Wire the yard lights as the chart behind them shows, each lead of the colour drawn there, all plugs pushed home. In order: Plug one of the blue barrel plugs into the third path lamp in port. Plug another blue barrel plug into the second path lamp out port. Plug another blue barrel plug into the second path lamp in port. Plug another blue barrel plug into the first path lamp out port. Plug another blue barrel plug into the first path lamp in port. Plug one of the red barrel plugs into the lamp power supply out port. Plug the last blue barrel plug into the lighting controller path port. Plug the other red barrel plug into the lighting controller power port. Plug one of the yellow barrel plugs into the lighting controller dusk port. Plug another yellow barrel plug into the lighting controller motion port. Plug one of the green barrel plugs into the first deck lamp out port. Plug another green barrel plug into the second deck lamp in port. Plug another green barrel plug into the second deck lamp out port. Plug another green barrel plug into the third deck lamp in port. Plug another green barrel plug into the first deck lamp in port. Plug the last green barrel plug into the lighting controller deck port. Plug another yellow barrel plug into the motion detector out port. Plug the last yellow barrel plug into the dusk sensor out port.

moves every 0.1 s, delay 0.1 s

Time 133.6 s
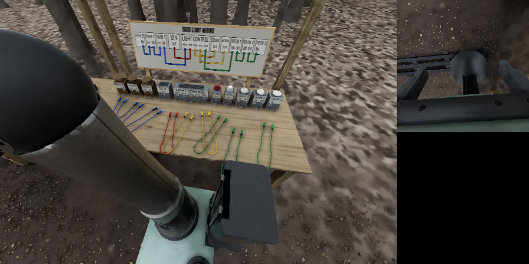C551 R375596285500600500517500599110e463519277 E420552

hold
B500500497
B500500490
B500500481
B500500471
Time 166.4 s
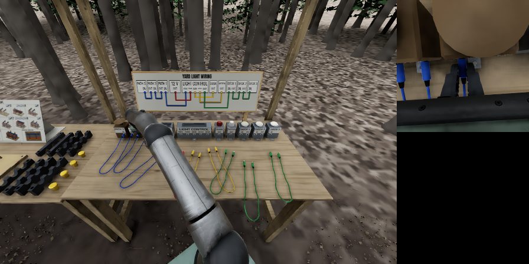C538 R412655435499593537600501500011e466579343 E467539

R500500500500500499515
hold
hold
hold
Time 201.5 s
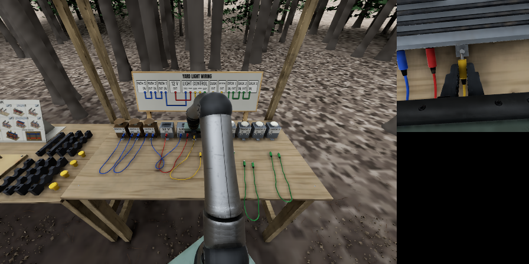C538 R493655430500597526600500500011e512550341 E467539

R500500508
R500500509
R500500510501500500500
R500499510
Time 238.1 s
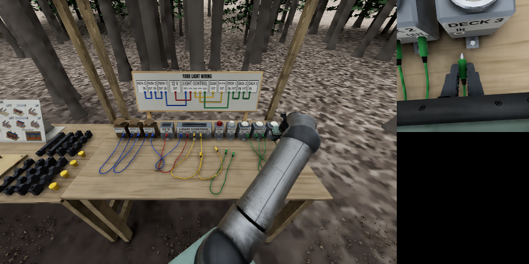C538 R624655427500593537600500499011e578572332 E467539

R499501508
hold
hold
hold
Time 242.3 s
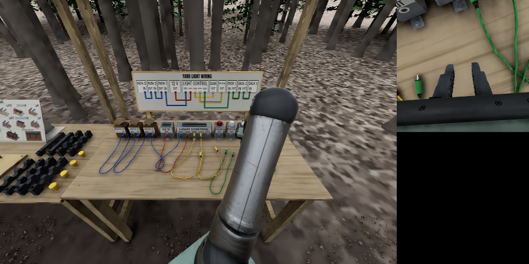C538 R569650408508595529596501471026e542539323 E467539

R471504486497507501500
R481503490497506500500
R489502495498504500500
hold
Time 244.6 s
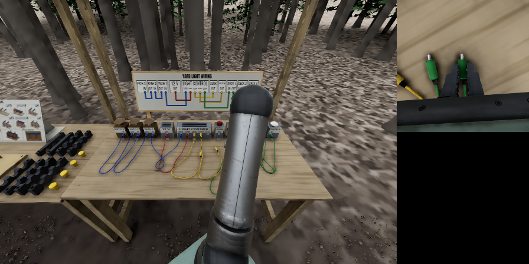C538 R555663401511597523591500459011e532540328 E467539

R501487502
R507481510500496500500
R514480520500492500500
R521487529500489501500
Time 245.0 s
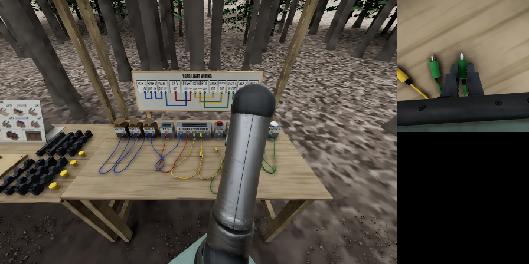C538 R556658403510597524593499462011e533539326 E467539

R525495535500488500500
R527499537500487500500e530522517
R525499537501487500500
R522500532501487500500
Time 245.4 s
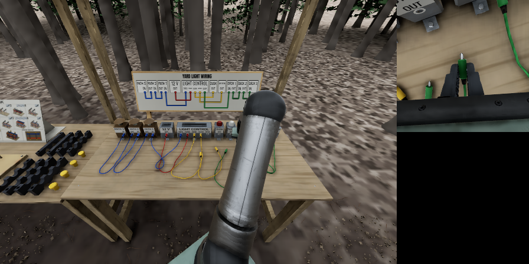C538 R566655417505597524598500480011e544546331 E467539

R516501527500488500500
R511501519500491500500
R507501511501494500500
R503500505501497500500
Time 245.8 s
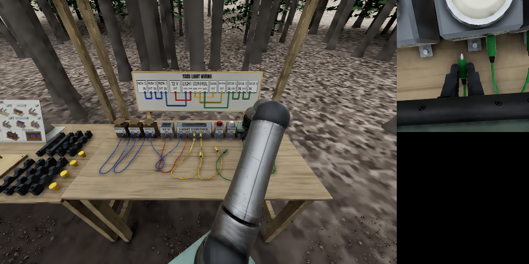C538 R574655429501597525600500497011e553556337 E467539

hold
hold
hold
hold
R499501503
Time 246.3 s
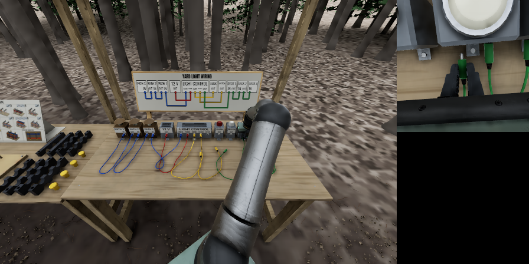C538 R575655430500597526600500500011e554557338 E467539

R499501506501500500500
R500501508
R500499509501500500500
R499499510
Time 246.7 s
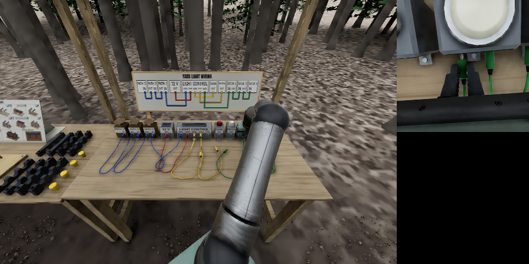C538 R574655433500596527600500500011e554558339 E467539

R500499510502500500500
R499499512503499500500
R498498514504499499500
R498498514504500499500
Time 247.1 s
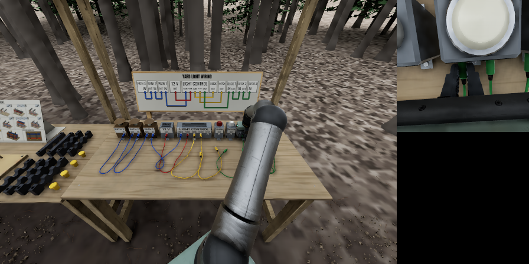C538 R574655436500596527600500501011e554560341 E467539

hold
R499499506503500500500
R500500503501500500500
R500500501
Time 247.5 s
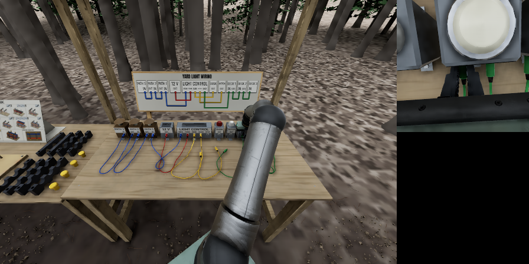C538 R574655436500596527600500500011e553560341 E467539

R500500500
hold
hold
R500500500500500500515
hold
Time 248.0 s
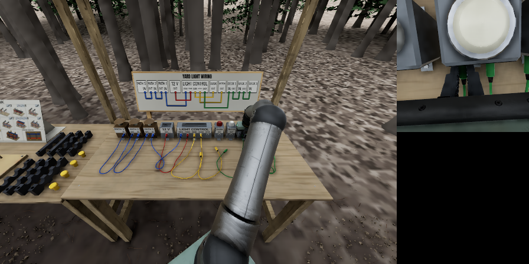C538 R574655435500596527600500500011e553560341 E467539

hold
hold
R500498499
R500494498
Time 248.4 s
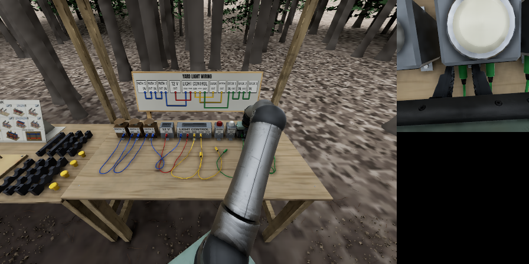C538 R574655435500596527600500500026e553560341 E467539

R497490494500501500500
R492486489500503501500
R485485484500506500500
R478490480499509500500
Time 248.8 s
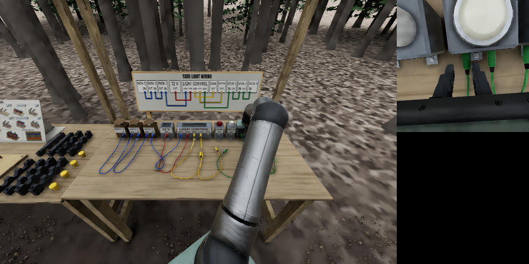C538 R572650432501596527600500497026e552556338 E467539

R472495478499512500500
R472498476500514500500
R471501476500516500500
R471504477499517500500
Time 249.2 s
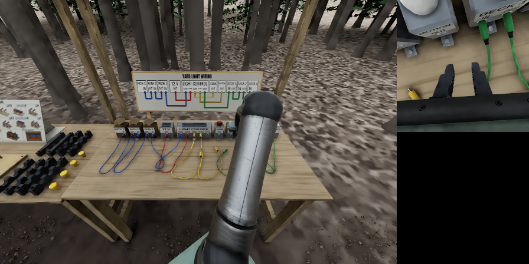C538 R560648422506596527597500478026e541545332 E467539

R472506478499517500500
R474506479499517500500
R478506481499516501500
R482506485500515501500
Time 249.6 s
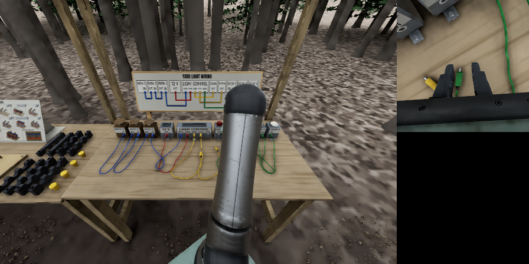C538 R548651412512596523588500453026e529540328 E467539

R487504489500514500500
R491503492499512500500
R495502496499509500500
hold
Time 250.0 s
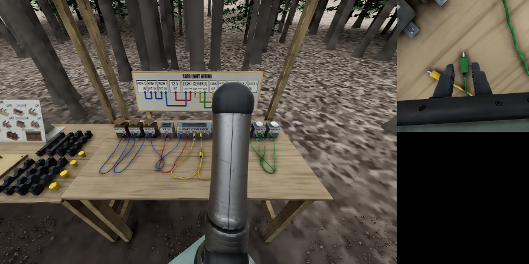C538 R543652408516597520577500437026e521538327 E467539

hold
hold
R500507499
R501514499
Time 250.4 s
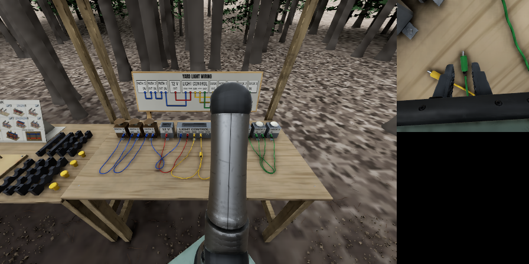C538 R543653408517597520576500435026e520539327 E467539

R501520500e505508510
R501522500500499500500
R502519500
R501512500
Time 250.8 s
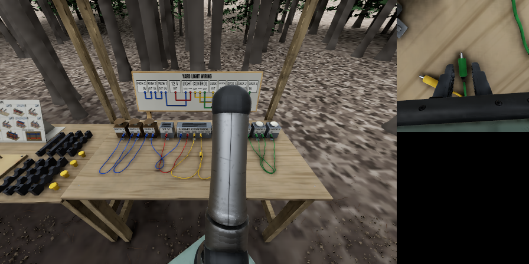C538 R544662407517597519577500436026e521542331 E467539

R500505500
hold
hold
R500500500500500500474
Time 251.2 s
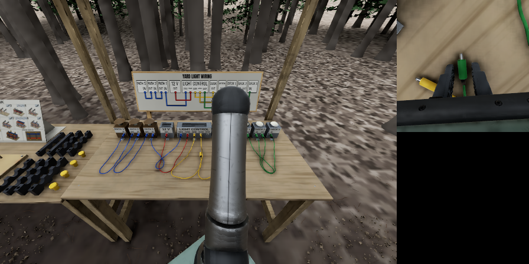C538 R544664407517597519577500436026e521543333 E467539

hold
hold
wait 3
R500495500
R500490501500499500500
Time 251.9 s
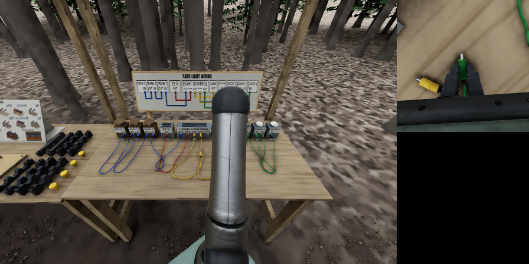C538 R544664407517597519577500436011e521543333 E467539

R496484504500495500500
R490481509500490500500
R481485515500486500500
R472492522500484500500
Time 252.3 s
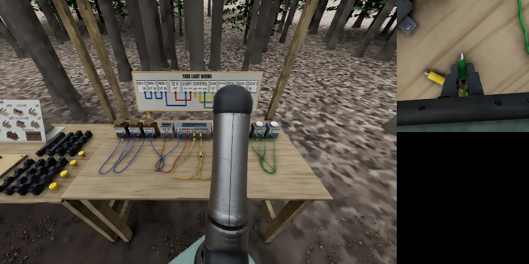C538 R542657409515597521581500442011e522541330 E467539

R469497525500482500500
R469498525500481500500
R471499524500481500500
R473500523501482501500
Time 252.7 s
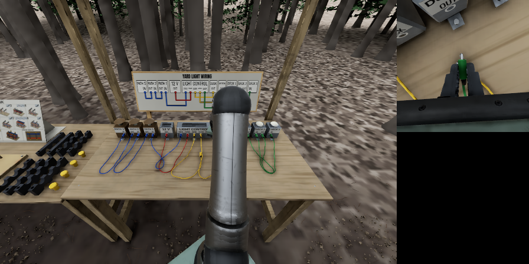C538 R529655419509597524594499466011e522543334 E467539

R478501519500483501500
R483501515500484500500
R488501511500487500500
R493500507501491500500
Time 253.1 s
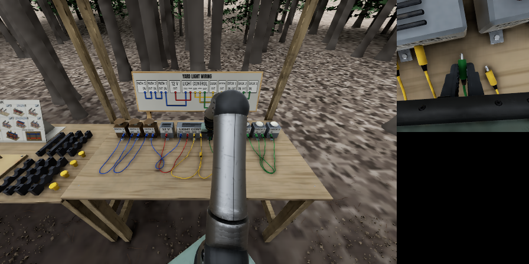C538 R519655428502597525600500492011e523548338 E467539

R497501503
hold
R500500500
hold
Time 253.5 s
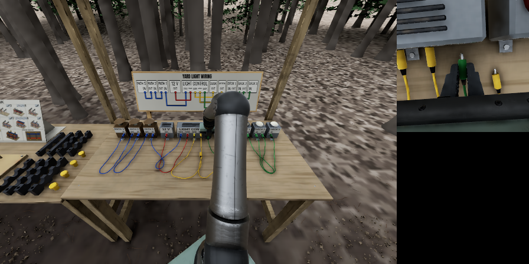C538 R517655430500597526600500500011e524549339 E467539

R500500501
R500500503502500500500
R499500506504500500500
R499499508
R500500509
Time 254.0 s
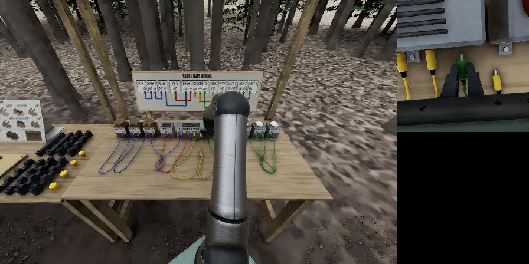C538 R516655431500596529600500500011e524549340 E467539

R501500509501500500500
R500499509
R500498511502500500500
R500497512504500500500
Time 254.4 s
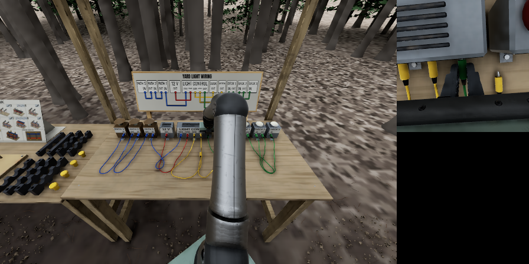C538 R516655434500596529600500500011e524551342 E467539

R501497510
hold
R500498505502500500500
R500499501500500500500
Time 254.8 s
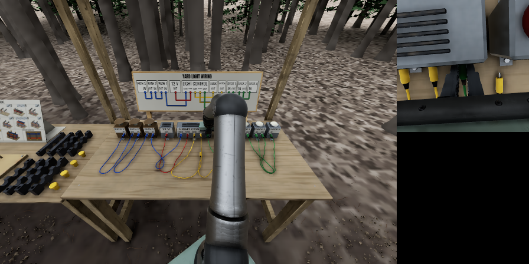C538 R516655436500595530600500500011e524551342 E467539

R500499499
R500499498500500500500
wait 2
R500500500
hold
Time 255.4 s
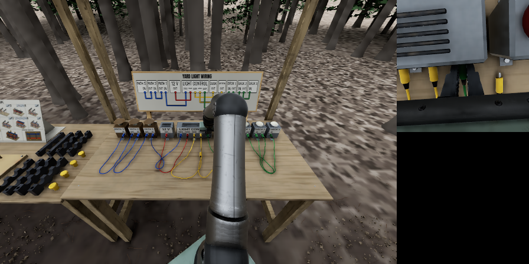C538 R516655435500595530600500500011e524551342 E467539

hold
hold
R500500499500500500515
hold
hold
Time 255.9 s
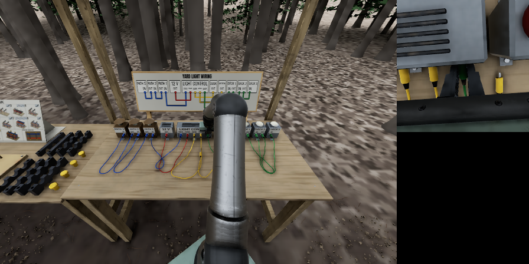C538 R516655435500596530600500500025e524551342 E467539

hold
R500497499
R502490494500499500500
R507486485499497500500
R516489470499493500500
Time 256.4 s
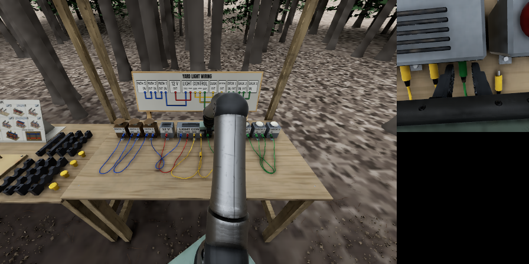C538 R517653434500595530600500501026e524550340 E467539

R522496460498488500500
R524502459498486500500
R521505466498486500500
R515504476498487500500
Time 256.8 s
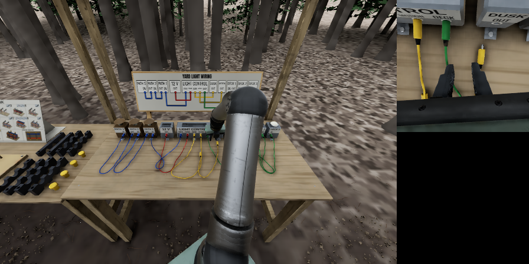C538 R525651419496596527599500516026e532542330 E467539

R508502486499490500500
R503501494499495500500
hold
hold
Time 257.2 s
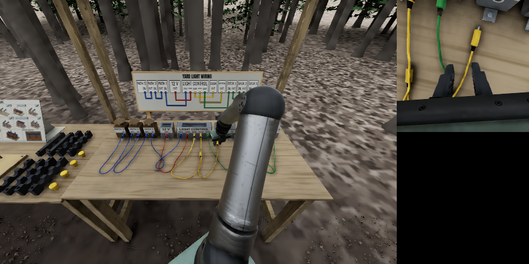C538 R530652412492597525595500531026e538540326 E467539

hold
R502501507500506500500
R503501515500513500500
R503501523500516500500
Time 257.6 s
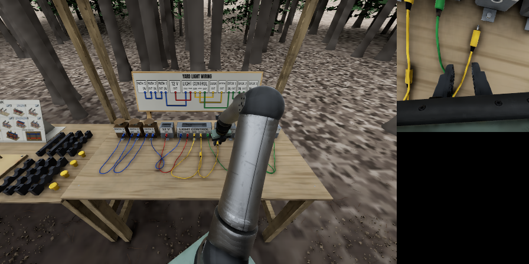C538 R530652413493597525596500527026e537540327 E467539

R505499527500517500500
R505500523500517500500
R503500515500514500500
R501500507500508500500
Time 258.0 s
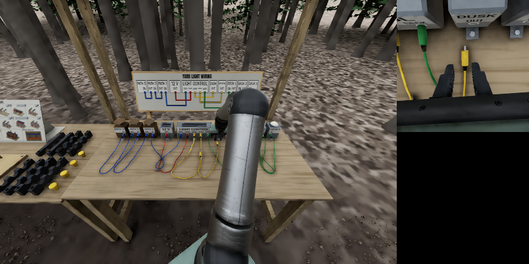C538 R532652423499597526600500502026e532544333 E467539

hold
hold
hold
R500506500
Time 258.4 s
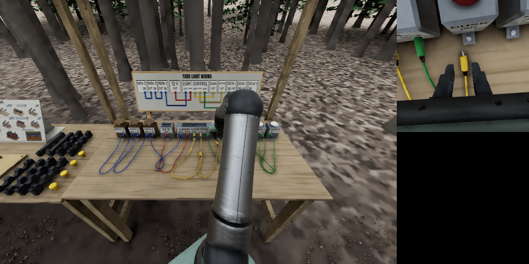C538 R532652425501597525600500495026e531545335 E467539

R501514500500499500500
R501521500500498500500
R501523500
R501518500501499500500
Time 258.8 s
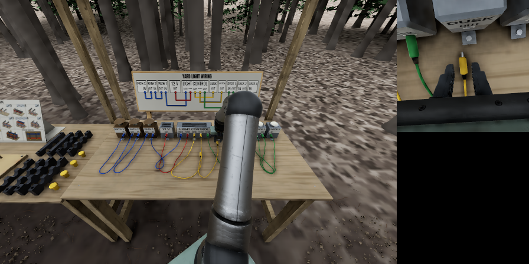C538 R533659425501597525600500497026e531548337 E467539

R501512500
R500505500
hold
hold
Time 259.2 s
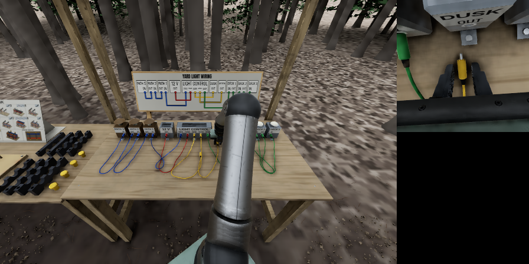C538 R533664425500597526600500498026e532550339 E467539

R500500500500500500474
hold
hold
hold
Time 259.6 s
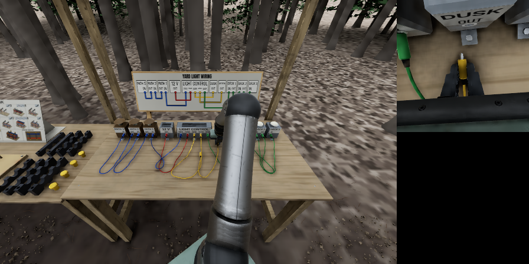C538 R533664425500597526600500498011e532550339 E467539

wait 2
R501491500
R505482500
R522479502500499500500
R539482505
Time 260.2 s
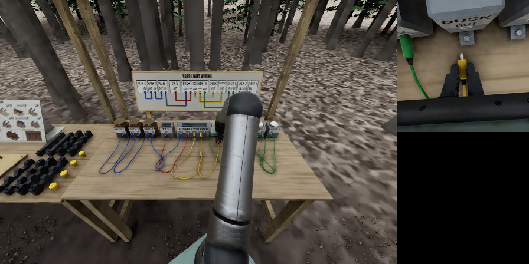C538 R535659425500596526600500498011e532548338 E467539

R547490508500499500500
R543497509
R532501508500499500500
R520501506e515508503
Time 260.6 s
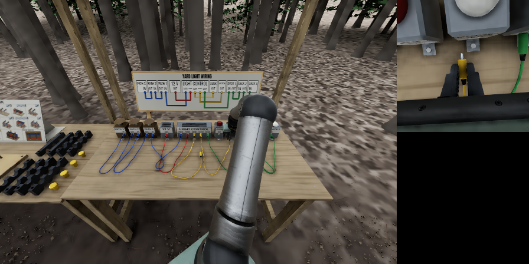C538 R553655428500597526600500499011e542550337 E467539

R509501504
hold
hold
hold
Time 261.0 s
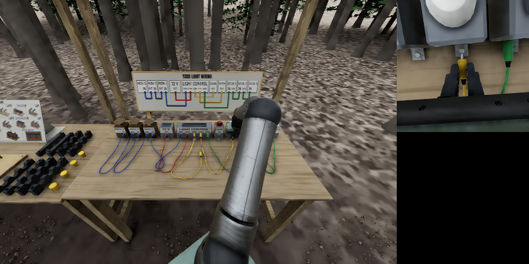C538 R557655430500597526600500500011e546552338 E467539

R500500503
R500500506
R500500508
R500500509501500500500
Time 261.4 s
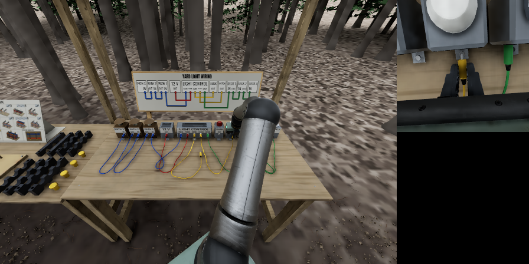C538 R557655432500597526600500500011e546553338 E467539

R500499510
R500499510502500499500
R499498512503500499500
R499497513504500500500
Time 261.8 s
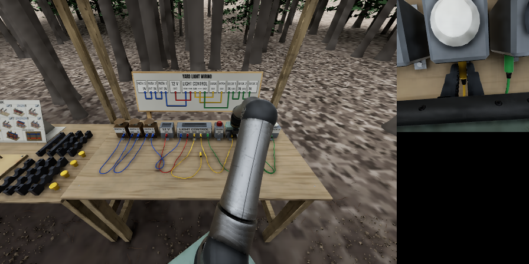C538 R557655435500596527600500500011e545555341 E467539

R499497511
R499497509
R500498505502500500500
R500499502501500500500
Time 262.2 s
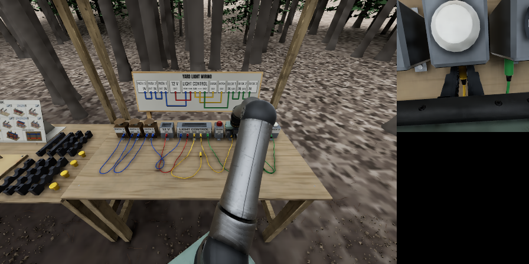C538 R557655436500596527600500500011e545556342 E467539

R500500500
R500500499500500500500
hold
hold
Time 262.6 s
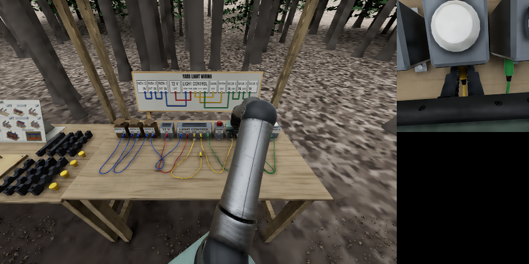C538 R557655435500596527600500500011e545556341 E467539

R500500499500500500515
hold
hold
hold
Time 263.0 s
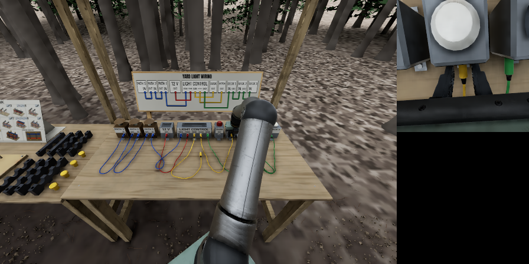C538 R557655435500596527600500500026e545556341 E467539

R500499500
R500494498
R497487494
R486484486
R473486479
